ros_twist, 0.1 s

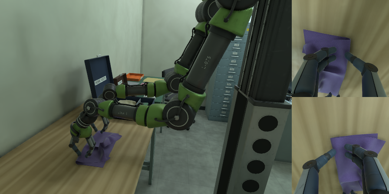R 614 -87 852, -2 1 -100, -100 -3 2, 20, tips 0 -19 145, 12 18 146, -12 18 147. L 592 134 853, -2 -2 -100, 99 13 -2, 20, tips 0 19 145, 12 -18 146, -12 -17 146. Base. Camera 219 775 1356, 15 -94 -31, -98 -17 5

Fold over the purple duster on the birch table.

right_twist: {linear: {x: 0.000, y: 0.000, z: 0.000}, angular: {x: 0.00, y: 0.00, z: 0.00}}
right_gripper: {position: 0.021}
right_thumb: {thumb_x: 0.000, thumb_y: 0.000, thumb_z: 0.000}
right_index: {index_x: 0.000, index_y: 0.000, index_z: 0.000}
right_middle: {middle_x: 0.000, middle_y: 0.000, middle_z: 0.000}
left_twist: {linear: {x: -0.003, y: 0.000, z: 0.000}, angular: {x: 0.00, y: 0.00, z: 0.00}}
left_gripper: {position: 0.020}
left_thumb: {thumb_x: 0.000, thumb_y: 0.000, thumb_z: 0.000}
left_index: {index_x: 0.000, index_y: 0.000, index_z: 0.000}
left_middle: {middle_x: 0.000, middle_y: 0.000, middle_z: 0.000}
cmd_vel: {linear: {x: 0.000, y: 0.000}, angular: {z: 0.00}}
